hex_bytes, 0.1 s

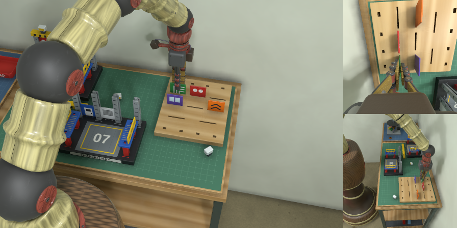R 29 1017 998, 0 100 1, -20 1 -98, 3. Base. Camera 1094, 0 76 65, 100 -1 0

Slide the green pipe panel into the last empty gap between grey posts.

7F1805782800800800FFF800800800
